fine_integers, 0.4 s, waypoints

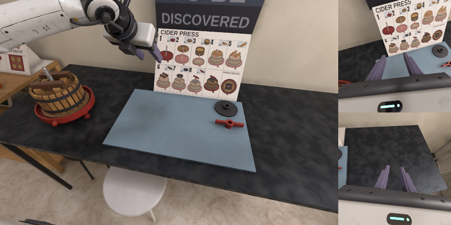R 458 -473 199, 63 -21 -74, -31 -95 0, 34. L 625 185 256, 68 -9 -72, -13 -99 0, 58. Base. Head 12 46. Camera 149 17 494, 68 14 -72, 21 -98 0
45834,-47312,19901,27983,-4357,10699,3436,62488,18472,25626,28631,-1908,11467,5822,0,0,0,2087,8019

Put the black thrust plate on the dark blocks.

45851,-47302,19903,27991,-4352,10708,3436,64196,4941,19406,27428,-4563,11636,5822,-1,2,0,2066,8021
